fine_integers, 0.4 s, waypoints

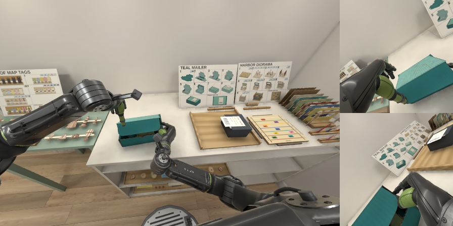R 503 -61 943, 92 31 -23, 32 -95 0, 0, tips 16 39 124, 17 51 126, 6 45 63, -10 43 56, -22 42 51. L 498 102 1055, 10 0 -100, -100 0 -10, 69, tips 15 2 126, 16 -97 127, 4 -69 119, -12 -56 111, -21 -43 92. Base. Camera 103 -17 1405, 71 -16 -69, -22 -98 0
50301,-6095,94329,-22859,-3707,-18169,0,1587,3898,12375,1699,5121,12553,650,4505,6251,-1005,4260,5591,-2189,4180,5100,49811,10221,105546,-21692,21737,-1056,6941,1465,167,12577,1642,-9672,12659,391,-6874,11871,-1187,-5587,11128,-2131,-4278,9174,0,0,0

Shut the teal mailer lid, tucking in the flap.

50317,-5984,93885,-22992,-3790,-17909,0,1915,7517,10366,2582,1019,9684,650,4507,6241,-1051,4212,5639,-2138,4135,5135,49824,10236,105543,-21695,21735,-1052,9600,1462,1202,12360,2142,-10572,12359,413,-10656,12549,-1280,-10719,12125,-2765,-10155,10373,-1,5,4
